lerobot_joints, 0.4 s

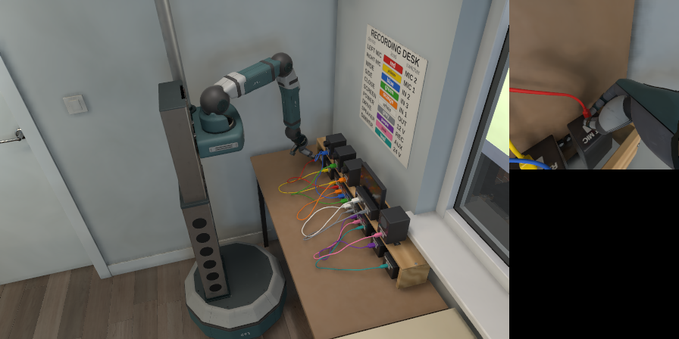R joints -26 77 100 -31 -92, 535 194 44, 68 -34 -65, -7 85 -52, 1, tips 15 36 124, 16 59 125, 7 45 63. Torso joints 804. Base. Camera -13 -1339 1219, 12 79 -60, 97 -21 -9
{"j1.pos": -26.0, "j2.pos": 77.4, "j3.pos": 100.0, "j4.pos": -31.3, "j5.pos": -92.2, "grip.pos": 1, "thumb_x.pos": 14.6, "thumb_y.pos": 36.0, "thumb_z.pos": 124.2, "index_x.pos": 15.8, "index_y.pos": 58.8, "index_z.pos": 125.1, "middle_x.pos": 6.7, "middle_y.pos": 45.0, "middle_z.pos": 63.3, "t1.pos": 803.6, "forward.pos": 0.0, "left.pos": 0.0, "turn_left.pos": 0.0}

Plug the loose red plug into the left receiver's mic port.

{"j1.pos": -25.7, "j2.pos": 77.7, "j3.pos": 99.2, "j4.pos": -30.8, "j5.pos": -92.5, "grip.pos": 0, "thumb_x.pos": 14.9, "thumb_y.pos": 42.0, "thumb_z.pos": 122.5, "index_x.pos": 16.8, "index_y.pos": 52.5, "index_z.pos": 123.1, "middle_x.pos": 6.6, "middle_y.pos": 45.0, "middle_z.pos": 63.4, "t1.pos": 803.7, "forward.pos": 0.0, "left.pos": 0.0, "turn_left.pos": 0.0}
